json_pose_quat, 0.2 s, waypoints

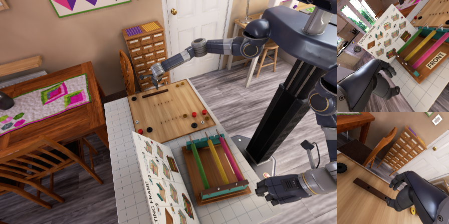R 564 -496 936, 0 0 -100, -5 -100 0, 29, tips 15 25 124, 24 69 126, 6 69 125, -10 40 66, -21 39 60. L 383 360 1052, 0 0 -100, -94 34 0, 32, tips 15 -23 124, 23 -70 125, 6 -70 125, -10 -40 66, -22 -39 60. Base. Camera 710 421 1715, -14 -64 -76, -94 33 -10
{"right": {"position": [0.564, -0.496, 0.936], "rotation": [0.001, -1.000, 0.024, 0.001], "gripper": 0.029, "thumb": [0.015, 0.025, 0.124], "index": [0.024, 0.069, 0.126], "middle": [0.006, 0.069, 0.125], "ring": [-0.010, 0.040, 0.066], "little": [-0.021, 0.039, 0.060]}, "left": {"position": [0.383, 0.360, 1.052], "rotation": [0.001, 0.574, -0.819, 0.000], "gripper": 0.032, "thumb": [0.015, -0.023, 0.124], "index": [0.023, -0.070, 0.125], "middle": [0.006, -0.070, 0.125], "ring": [-0.010, -0.040, 0.066], "little": [-0.022, -0.039, 0.060]}, "base": [0.000, 0.000, 0.000]}

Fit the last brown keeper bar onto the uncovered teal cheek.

{"right": {"position": [0.564, -0.496, 0.919]}, "left": {"position": [0.383, 0.361, 1.052], "rotation": [0.000, 0.571, -0.821, 0.000], "little": [-0.021, -0.039, 0.060]}}
